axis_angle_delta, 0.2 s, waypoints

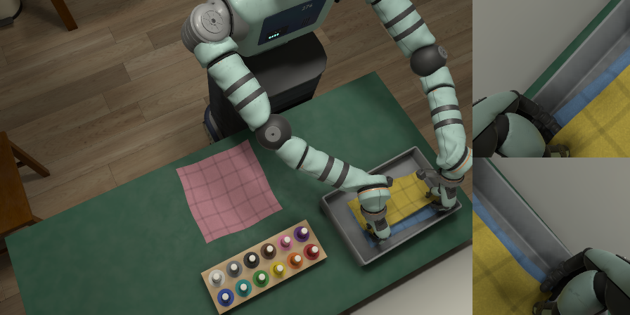R 673 0 35, -7 0 -100, 100 4 -7, 11, tips 13 28 104, 18 52 105, 3 52 105. L 672 206 39, -20 -1 -98, -98 -4 20, 12, tips 12 -27 104, 18 -52 106, 3 -52 105. Base. Camera 684 -459 1152, -32 17 -93, 44 90 1

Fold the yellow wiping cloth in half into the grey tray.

right position: 0.1 0.0 0.1; gripper: 1.7; thumb: 0.0 -0.4 0.0; index: 0.0 0.3 0.0; middle: 0.0 0.2 0.0
left position: 0.1 0.0 0.1; gripper: 1.7; thumb: 0.0 0.3 0.0; index: 0.0 -0.2 0.0; middle: 0.0 -0.3 0.0
base: 0.0 0.0 0.0
